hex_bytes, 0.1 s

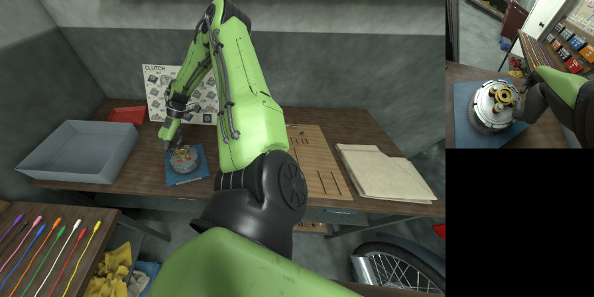R -202 501 394, 0 100 -5, -51 -5 -86, 9, tips 18 30 106, 18 64 108, 6 44 74, -10 40 66. Base. Head -66 52. Camera 612, 0 79 61, 100 0 0

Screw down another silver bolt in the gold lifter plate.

8008028338317E67E2EA880080F7F67FA7E4802800800800800800800800800800800800
